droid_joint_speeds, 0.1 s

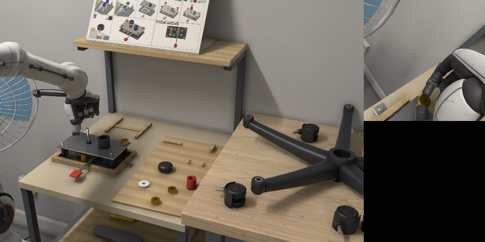R joints -7 2 117 24 31 -54, 604 143 69, 5 3 -100, 87 48 5, 9, tips 25 44 154, 26 85 157, 9 64 89, -14 61 79, -31 60 72. Torso joints 342. Base. Camera -494 -786 785, 81 39 -44, 43 -90 1

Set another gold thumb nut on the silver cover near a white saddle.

[-0.01, 0.03, 0.04, 0.09, -0.08, -0.05, 1.00, 0.000, 0.000, 0.000, 0.000, 0.000, 0.000, 0.000, 0.000, 0.000, 0.000, 0.000, 0.000, 0.000, 0.000, 0.000, 0.000, 0.000, 0.000, 0.00]
